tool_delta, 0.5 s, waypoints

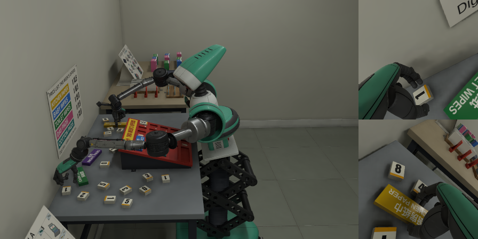R -421 946 2086, 0 100 -1, -2 1 100, 42, tips 15 18 124, 24 76 125, 7 76 125, -10 40 65, -21 39 59. L -534 916 1374, 1 100 0, 99 -1 16, 41, tips 15 -19 125, 24 -75 126, 6 -75 125, -10 -40 66, -21 -39 59. Base. Camera 967, -1 41 91, 100 2 0

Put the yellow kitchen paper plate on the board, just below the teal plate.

R499499481500501498483t501519496i499490498m499490498r500500494l501500496 L500500500500500500501t500500500m501499500r500501500l500500500 B500500500
